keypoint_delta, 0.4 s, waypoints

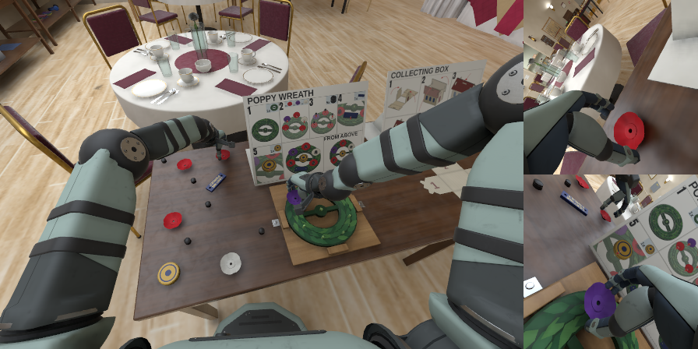R 107 540 341, -1 100 1, -42 -1 91, 49, tips 13 5 104, 20 67 105, 5 67 105, -8 35 49. L -155 565 566, 0 100 1, -8 1 -100, 66, tips 13 0 105, 20 -79 105, 5 -79 105, -8 -34 55. Base. Camera 604, 0 79 62, 100 0 0

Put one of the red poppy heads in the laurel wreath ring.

R500522499494499514507499487t500502500i500499500m500499500r500501500 L501522501501500509499500491t500497500i500507500m500507500r500500500 B500500500
